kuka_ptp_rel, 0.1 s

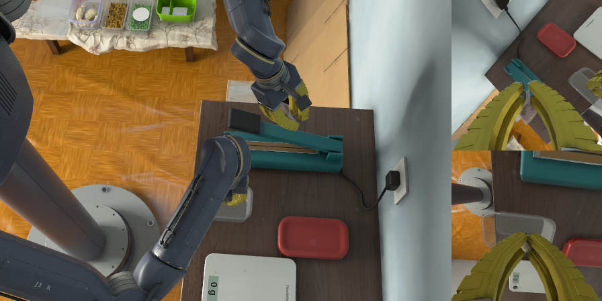R joints 53 9 -61 95 109 -143 -151, 545 20 888, 0 0 -100, 99 11 0, 0. L joints 95 40 -101 105 -131 77 14, 672 177 1033, 42 -12 -90, -55 -82 -14, 7. Camera 635 -386 2081, -9 40 -91, 98 19 -1

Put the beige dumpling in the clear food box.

R: PTP_REL {A1 -0.29, A2 -0.06, A3 0.12, A4 -0.11, A5 -0.41, A6 0.07, A7 -0.28}
L: GRIP(7.7)
